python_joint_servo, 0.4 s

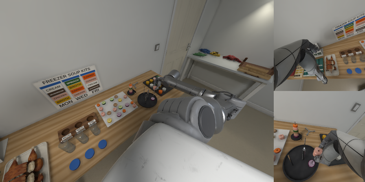R joints -46 53 33 110 54 -46 44, 286 -739 189, 22 20 -95, 67 -75 0, 16, tips 15 28 134, 16 72 135, 7 49 67, -11 46 60. L joints 112 67 -61 113 -87 97 -108, 474 118 635, 0 0 -100, -100 0 0, 104, tips 9 10 133, 25 -112 135, 6 -113 135, -11 -113 131. Torso joints 921. Base. Head -59 43. Camera 96 -74 765, 37 -63 -68, -86 -51 0
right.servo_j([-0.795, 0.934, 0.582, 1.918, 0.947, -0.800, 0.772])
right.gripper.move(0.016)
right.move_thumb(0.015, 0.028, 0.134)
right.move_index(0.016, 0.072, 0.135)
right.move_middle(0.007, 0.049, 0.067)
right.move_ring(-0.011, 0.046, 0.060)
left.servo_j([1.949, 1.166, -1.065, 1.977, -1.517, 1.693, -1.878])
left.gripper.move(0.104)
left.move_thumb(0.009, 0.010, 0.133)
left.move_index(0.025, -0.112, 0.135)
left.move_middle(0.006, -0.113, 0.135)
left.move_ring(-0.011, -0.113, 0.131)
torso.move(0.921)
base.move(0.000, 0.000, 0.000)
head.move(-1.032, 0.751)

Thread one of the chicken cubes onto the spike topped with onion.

right.servo_j([-0.784, 0.929, 0.568, 1.907, 0.938, -0.794, 0.768])
right.gripper.move(0.001)
right.move_thumb(0.014, 0.038, 0.132)
right.move_index(0.017, 0.062, 0.132)
right.move_middle(0.007, 0.048, 0.068)
right.move_ring(-0.011, 0.045, 0.060)
